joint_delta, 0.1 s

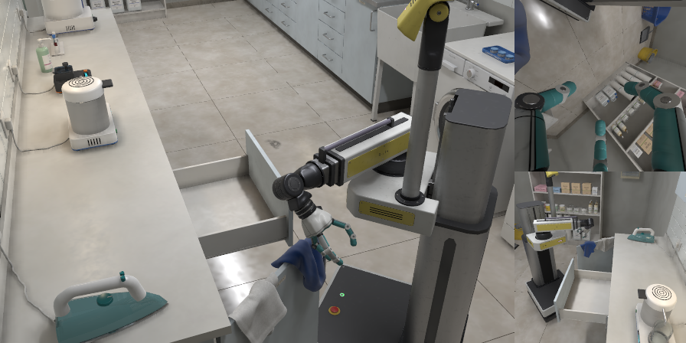R joints -64 10 10 40 -106 -100, 89 418 910, -67 3 -74, -73 17 67, 80, tips 0 -48 147, 41 24 147, -41 24 147. Torso joints 612. Camera -251 1560 1963, 39 -74 -55, -90 -44 -3

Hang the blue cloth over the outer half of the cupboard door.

R482502502584491528501t500500500i500500500m500500500
